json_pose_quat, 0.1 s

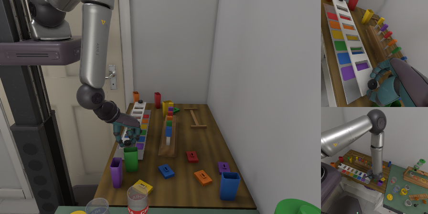R 348 -224 71, 0 -1 -100, 80 60 -1, 29, tips 15 25 124, 24 69 125, 6 69 125, -10 40 66, -21 39 59. Camera 438 -843 493, 4 91 -42, 100 -4 1
{"arm": {"position": [0.348, -0.224, 0.071], "rotation": [0.002, 0.450, 0.893, -0.004], "gripper": 0.029, "thumb": [0.015, 0.025, 0.124], "index": [0.024, 0.069, 0.125], "middle": [0.006, 0.069, 0.125], "ring": [-0.010, 0.040, 0.066], "little": [-0.021, 0.039, 0.059]}}

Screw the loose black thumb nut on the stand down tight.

{"arm": {"position": [0.349, -0.225, 0.070], "rotation": [-0.003, 0.186, 0.982, 0.001], "thumb": [0.015, 0.026, 0.124], "ring": [-0.010, 0.040, 0.065], "little": [-0.022, 0.039, 0.059]}}
